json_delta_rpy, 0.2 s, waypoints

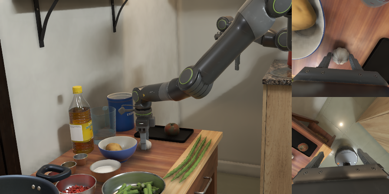R 594 80 1021, 0 0 -100, 0 -100 0, 110. L 472 541 783, 0 1 -100, 87 -49 0, 58. Camera -825 984 1351, 91 -32 -26, -35 -94 -5

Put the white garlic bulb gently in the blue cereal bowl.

{"right": {"position": {"x": 0.3, "y": -0.2, "z": 0.0}, "rotation": {"roll": 0.0, "pitch": -0.1, "yaw": 0.0}}, "left": {"position": {"x": 0.0, "y": 0.2, "z": -0.3}, "rotation": {"roll": -0.1, "pitch": 0.1, "yaw": -0.1}, "grip": 0.50}}
